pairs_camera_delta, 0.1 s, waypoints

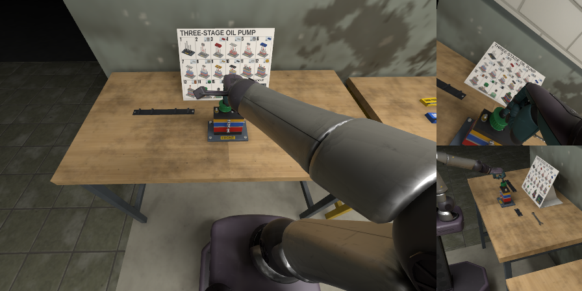R 28 -162 611, -9 25 96, 1 -97 26, 0, tips 21 44 80, 17 49 125, 6 44 74, -10 40 66, -23 39 59. Camera 594, 0 -58 -82

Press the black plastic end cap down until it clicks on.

position x=+1 y=+7 z=+10 rotation rx=-1.3 ry=+0.5 rz=-0.2 thumb thumb_x=+0 thumb_y=+0 thumb_z=+0 index index_x=-1 index_y=+3 index_z=+1 middle middle_x=+0 middle_y=+0 middle_z=+1 ring ring_x=+0 ring_y=+0 ring_z=+0 little little_x=+0 little_y=+0 little_z=+0
